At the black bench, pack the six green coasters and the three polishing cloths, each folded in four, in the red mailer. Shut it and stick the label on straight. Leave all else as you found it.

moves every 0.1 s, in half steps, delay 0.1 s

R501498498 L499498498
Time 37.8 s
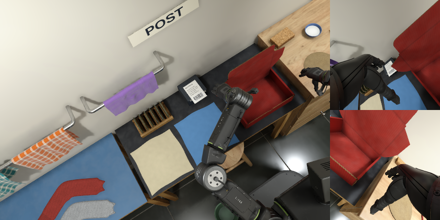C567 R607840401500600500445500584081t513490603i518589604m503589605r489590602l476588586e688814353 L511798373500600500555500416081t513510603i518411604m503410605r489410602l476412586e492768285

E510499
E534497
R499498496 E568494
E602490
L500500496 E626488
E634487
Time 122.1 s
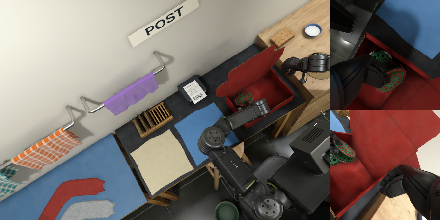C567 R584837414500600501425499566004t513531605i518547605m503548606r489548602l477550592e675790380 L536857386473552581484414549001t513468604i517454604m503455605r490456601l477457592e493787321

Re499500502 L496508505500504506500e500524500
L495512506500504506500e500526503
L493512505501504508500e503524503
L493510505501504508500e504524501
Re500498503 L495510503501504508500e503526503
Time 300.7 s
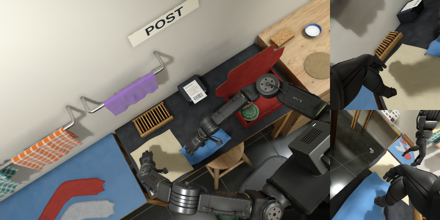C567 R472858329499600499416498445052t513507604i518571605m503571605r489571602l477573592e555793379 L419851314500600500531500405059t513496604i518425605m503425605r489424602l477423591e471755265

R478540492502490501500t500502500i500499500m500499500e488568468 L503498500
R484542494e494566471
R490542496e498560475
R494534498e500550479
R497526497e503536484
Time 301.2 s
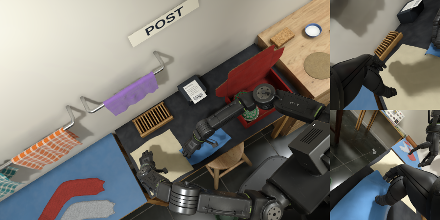C567 R468867328499600499420499441048t513510604i518570605m503570605r489571602l477572592e553807373 L419850315500600500531500405059t513496604i518425605m503425605r489424602l477423591e471755265

hold
hold
R503500500
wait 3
R503500500
hold
R503502500
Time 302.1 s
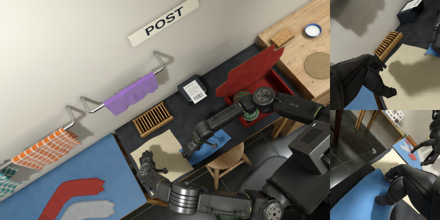C567 R467870328498600499419498441048t512509604i518570605m503570605r489571602l477572592e553812371 L419850314500600500531500405059t513496604i518425605m503425605r489424602l477423591e471755265

hold
hold
Rt500503500i500497500m500497500r500497500l500497500
R506500500i500498500m500499500r500494500l500494500
Rt501511500i500495500m500497500r500494500
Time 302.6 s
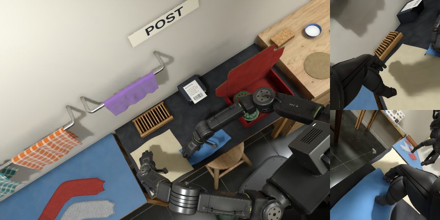C567 R467870328498600499419498441045t513511604i518568605m503569605r489569602l477570592e553812371 L419850315500600500531500405059t513496604i518425605m503425605r489424602l477423591e471755265

Rt500501500i500499500m500499500r500498500l500498500
R503500500t500509499i500495500m500496500r500496500l500497500
Rt501514497i500491499m500494499r500495500l500496500
Rt501511498i500493499m500495499l500496500
R503500500t500504500i500496500m500496500r500495500l500495500
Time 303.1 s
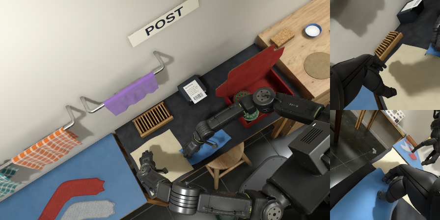C567 R467871328498600499419498441024t514525603i518560605m503563605r489561602l477563592e553812371 L419850314500600500531500405059t513496604i518425605m503425605r489424602l477423591e471755265

R503502500t499488502i500505501m500501501r500504500l500503500
Rt499486502i500507501m500504501r500507500l500507500
R503498500i500506500
hold
hold
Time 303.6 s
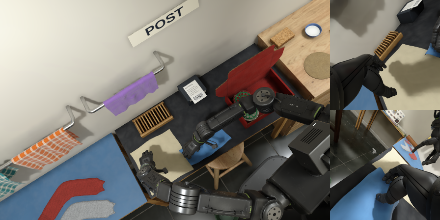C567 R467871328498600499419498441038t513514604i518565605m503565605r489566602l476568592e553812371 L419850315500600500531500405059t513496604i518425605m503425605r489424602l477423591e471755265

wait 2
Rt500504500i500497500m500496500r500497500l500497500
Rt500505500i500495500m500495500r500495500l500496500
R503500500r500495500l500496500
R503502500t500506500r500494500l500494500
Rt501514497i500494499m500496499r500494500l500494500
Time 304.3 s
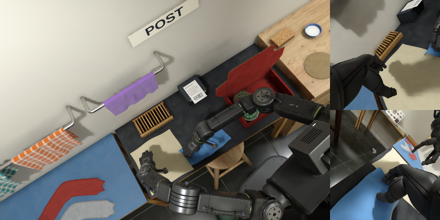C567 R467871328498600499419498441030t513518604i518561605m503561605r489561602l476564592e553812371 L419850315500600500531500405059t513496604i518425605m503425605r489424602l477423591e471755265

Rt502520494i499490498m500494498l500495500
R503500500t501513497i499492499r500496500l501496500
Rt500502500i500497500m500497500r500496500l501496500
R503502500t499495503i500501501r500496500l500496500
Rt499494502m500499501r500496500l500496500
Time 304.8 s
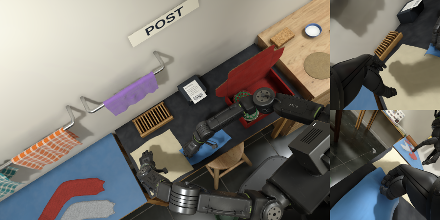C567 R467872328498600499419498441007t514534601i517552604m503555604r489554602l477556592e553813370 L419851315500600500531500405059t513496604i518425605m503425605r489424602l477423591e471755265

Rl500497500
Rt500497501m500499501r500498500l500497500
R503502500t500497501
Ri501502501
hold
Rt500497501m500501500r500501500l500502500
Rt499500501i500499500m500497500
Rt500502500m500499500r500499500l500499500
Rt501510497i500495499m500497499r500498500
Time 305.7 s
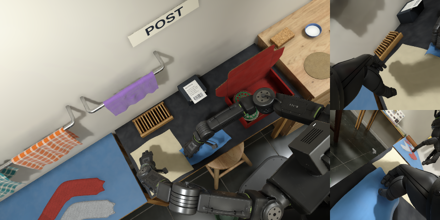C567 R467872328498600499419498441012t513529604i518552605m503553605r489551602l477552592e553813370 L419850314500600500531500405059t513496604i518425605m503425605r489424602l477423591e471755265

Rt502518493i499491497m500495498r500497500l500497500
Rt502517493i499491497m500495498
Rm500496499l500498500
Rt501508497i500493498r500499500
Rm500498500r500498500l500498500
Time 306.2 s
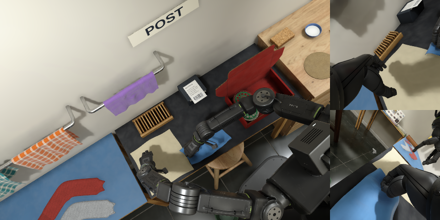C567 R467872327498600499419498441000t514541600i517548604m503547603r489548602l477549592e553813370 L419850314500600500531500405059t513496604i518425605m503425605r489424602l477423591e471755265

R503498500t499493505i501500502m500499503r500495500l500494500
Rt499494504i500499501m500499502r500495500
Rt500497503i500498501m500497501r500494500l501494500
Rt500502501i500496500m500496500r500495500l501496500
Rt500503500i500496500m500496500
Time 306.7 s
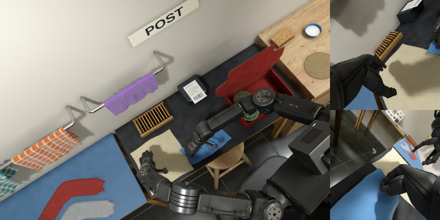C567 R467871328498600499419498441000t513536604i517546605m503544605r489541603l477542592e553813370 L419850314500600500531500405059t513496604i518425605m503425605r489424602l477423591e471755265

Rt500505500i500495499m500495500
Ri500494499m500495500
Ri500494498
Rm500498499
Rt501514495i499494497m500497498
Rt503523491i499490496m501495497
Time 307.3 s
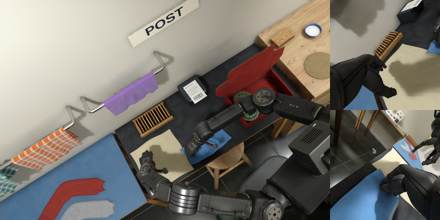C567 R467871327498600499419498441000t512536606i518543606m503539606r489538602l477540592e553813370 L419850314500600500531500405059t513496604i518425605m503425605r489424602l477423591e471755265

Rt504527488i498487495m501493497
Rm501493496
R503504500t504523489i499486494
hold
Rm502494497
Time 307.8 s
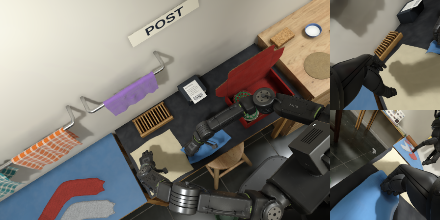C567 R467871327498600499419498441000t510541604i515545606m502539605r489538602l477540592e553813370 L419850314500600500531500405059t513496604i518425605m503425605r489424602l477423591e471755265

R504502501
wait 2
R503486500e501504498
R504476501e502506501
R504470501t504515493i502488495m501497497r500502500l499503500
R507472501t503505498i502492497m501499499r500503500l499504500
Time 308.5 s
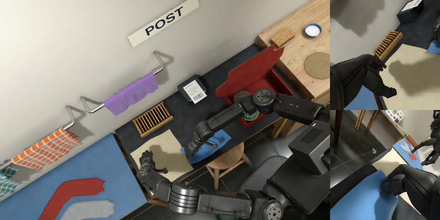C567 R467870328498600499419498441000t511541604i515545606m503540606r489538602l477540592e553813371 L419851315500600500531500405059t513496604i518425605m503425605r489424602l477423591e471755265

R506478502t501491500i501504500m500507500r500508500l500507500
R506482502t501495501i499500500m500502500r500503500l500503500
R505488504t500491500i500503499m500507500r500507500l500505500
R505492504498500499500t500496500i500499499m500503500r500503500l500503500
R506498502t500492500i500506499m500507500r501507500l500505500
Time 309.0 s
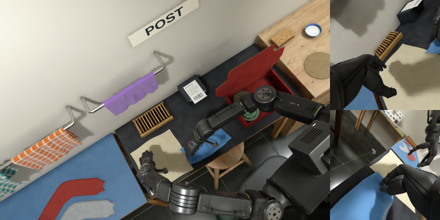C567 R468866328498600499419498441000t512536605i518546606m503544605r489544602l477546592e554812372 L419850315500600500531500405059t513496604i518425605m503425605r489424602l477423591e471755265

R506502502t500497500i500502500m500502500r500502500l500503500
R506504502t500493500i500507500m500507500r500506500l500506500
R506508502t500497500i500502500m500503500r500502500l500504500
R504514501t500493500i500507500m500507500r500507500l501507500
R504520501t500489500i500511500m500511500r500511500l500511500
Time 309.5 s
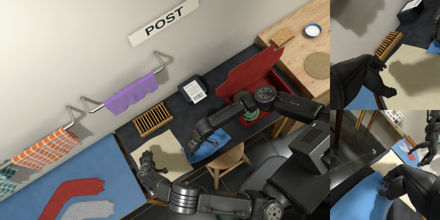C567 R468866329499600499419498441013t512526604i518552605m503553605r489552602l477554592e555812373 L419850314500600500531500405059t513496604i518425605m503425605r489424602l477423591e471755265

R503526500t500485500i500516500m500514500r500516500l500514500
R503526500t500487500m500512500r500513500l500510500
R503518500i500507500l500507499
R503508500
hold
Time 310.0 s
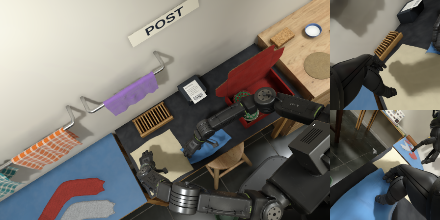C567 R468871329499600499419498441046t512510604i518569605m503569605r489570602l477570592e555815371 L419850314500600500531500405059t513496604i518425605m503425605r489424602l477423591e471755265

Rl500501500
Rt501499500m500501500
hold
R503502500m501502500
R503504500
Rt501498500
Rm500501501
R503506500i499501500
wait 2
Rt501502500i500498500m500498500r500497500l500497500
Rt501508500i500496500r500493500l500494500
Rt501517498i500491499m500496499
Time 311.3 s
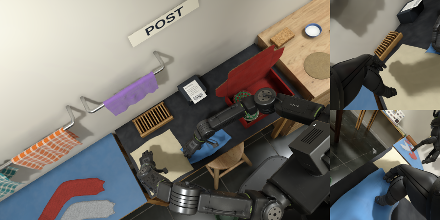C567 R468872329499600499419498441047t512509604i517569605m504569605r489570602l477571592e555816371 L419850314500600500531500405059t513496604i518425605m503425605r489424602l477423591e471755265

Rt502524496i500488499m500494499l500496500
R503504500t502521495i500488498m500493499r500496500l500496500
Rt501513497i500491499m500493500r500494500l500494500
R506504500t500503500m500494500r500493500l500493500
R506504500t499497502r500494500l500494500
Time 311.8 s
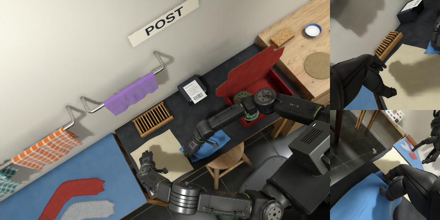C567 R468872329499600499419498441012t514534600i517556604m504561604r489561602l477562592e555816371 L419851314500600500531500405059t513496604i518425605m503425605r489424602l477423591e471755265

Rt499495503i500500501m500498501r500495500l500495500
R504506501t499494502r500496500
Rr500497500l501497500
Rt500496501m500499501r500497500
Rt500496501l500498500
